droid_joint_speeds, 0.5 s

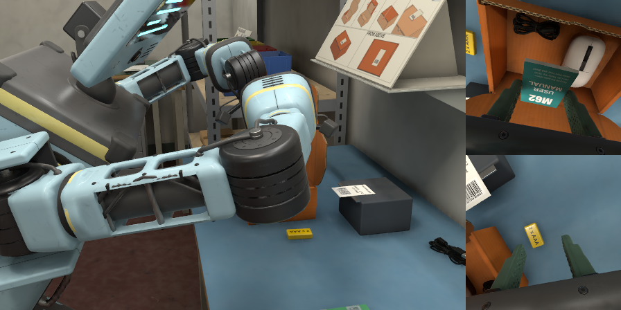R joints 137 19 -87 101 -90 94 -86, 516 -40 99, 21 -2 -98, -21 -98 -2, 52. L joints 147 38 -95 116 -88 87 80, 504 144 121, 30 1 -96, -4 100 0, 60. Torso joints 269. Base. Camera 316 -856 474, 9 94 -32, 99 -10 -3

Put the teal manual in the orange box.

[-0.02, 0.04, -0.08, 0.05, -0.05, -0.08, -0.07, 0.50, -0.25, -0.11, -0.19, 0.04, -0.33, -0.21, 0.20, 0.49, -0.002, 0.000, 0.000, 0.000]
